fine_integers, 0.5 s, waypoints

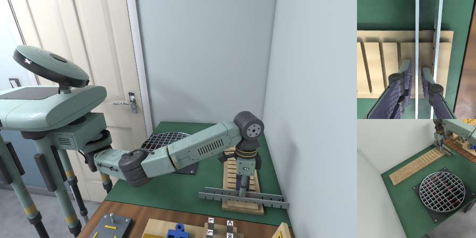R 842 -91 925, 0 0 -100, 1 -100 0, 15. Base. Camera 786 -651 1444, -24 88 -41, 97 23 -7
84213,-9119,92531,-31414,-183,49,1499,0,0,0

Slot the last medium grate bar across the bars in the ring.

84289,-9136,92372,-31414,-165,13,2,4,3,1
